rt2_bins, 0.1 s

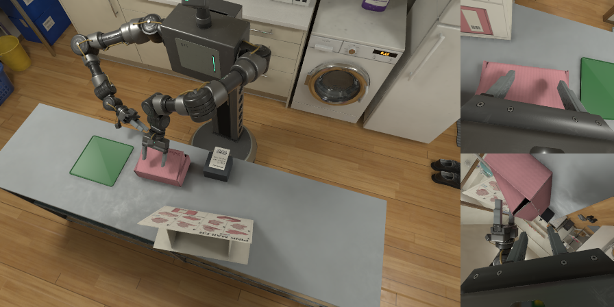R 446 -185 116, 22 95 -22, -59 -5 -81, 40. L 584 -33 135, 59 0 -81, 5 -100 4, 87. Base. Camera 949 548 1261, -42 -21 -88, -41 91 -2

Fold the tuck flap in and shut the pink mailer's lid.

0 128 128 128 128 128 128 161 114 128 130 129 137 129 116 128 128 128
